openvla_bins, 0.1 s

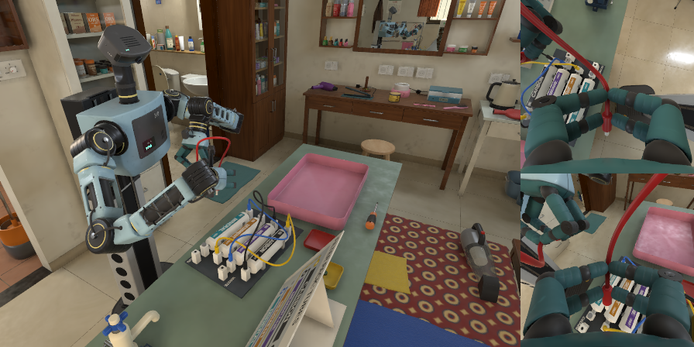R -131 16 948, 6 2 100, 100 2 -6, 0, tips 19 -6 109, 19 9 110, -19 12 109, -19 -12 109. L -230 -7 1014, -13 99 -2, -96 -12 25, 0, tips 19 8 109, 19 -7 107, -19 -12 108, -19 12 109. Base. Camera 764, -1 -87 -49

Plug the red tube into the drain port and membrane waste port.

128 128 128 128 128 128 0 128 128 128 128 128 128 128 128 128 128 128 128 128 128 128 128 128 128 0 128 128 128 128 128 128 128 128 128 128 128 128 124 109 129
